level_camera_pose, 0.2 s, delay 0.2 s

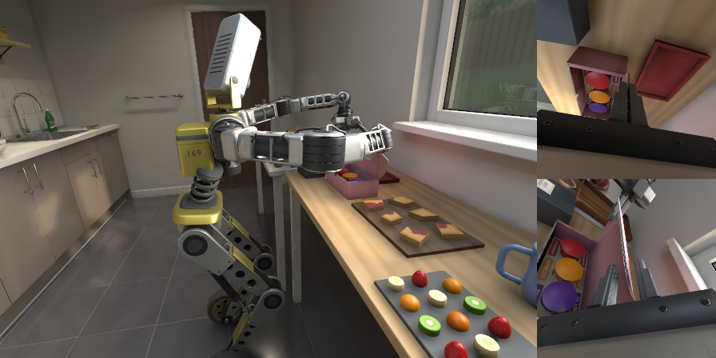R 355 208 945, 21 24 95, 56 -83 8, 26. L 346 258 1179, 4 94 -34, 99 1 14, 2. Base. Camera 405, -2 33 95, 100 5 0
R589552486521524595556417508026 L586565545504594466599501514002 B500500500

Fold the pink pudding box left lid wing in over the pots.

R587550479521524595555417509026 L586565545504594466599501513000
